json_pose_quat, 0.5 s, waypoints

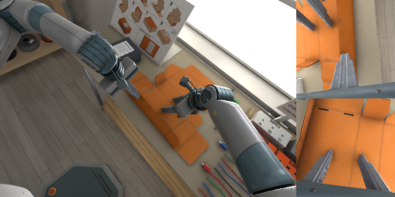R 689 14 19, 1 43 -90, 100 -1 0, 64. L 587 128 72, 34 -25 -91, -94 -4 -34, 0. Base. Camera 389 -88 601, 37 29 -88, 74 -67 9
{"right": {"position": [0.689, 0.014, 0.019], "rotation": [0.155, -0.693, -0.687, -0.158], "gripper": 0.064}, "left": {"position": [0.587, 0.128, 0.072], "rotation": [0.032, -0.690, 0.692, -0.212], "gripper": 0.000}, "base": [0.000, 0.000, 0.000]}

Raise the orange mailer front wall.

{"right": {"position": [0.688, 0.014, 0.006], "rotation": [0.153, -0.690, -0.690, -0.154], "gripper": 0.065}, "left": {"position": [0.565, 0.100, 0.059], "rotation": [0.039, -0.690, 0.694, -0.204]}}
